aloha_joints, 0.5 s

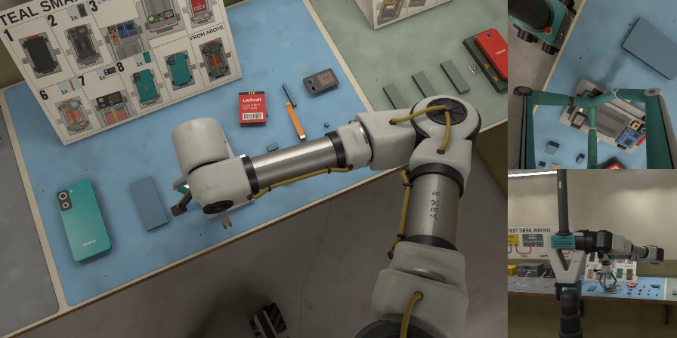R joints 67 48 -86 131 67 -90 83, 431 -127 -3, 1 0 -100, 100 -1 1, 0, tips 0 -4 165, 5 3 166, -4 3 166. Torso joints 359. Base. Camera 115 -80 993, 33 -14 -93, -42 -91 -1
[1.161, 0.832, -1.495, 2.286, 1.167, -1.573, 1.450, 0.00, 0.000, -0.004, 0.165, 0.005, 0.003, 0.166, -0.004, 0.003, 0.166, 0.359, 0.000, 0.000, 0.000]

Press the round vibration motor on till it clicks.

[1.237, 0.861, -1.418, 2.297, 1.303, -1.629, 1.410, 0.17, 0.000, -0.026, 0.167, 0.022, 0.013, 0.167, -0.022, 0.013, 0.167, 0.359, 0.000, 0.000, 0.000]
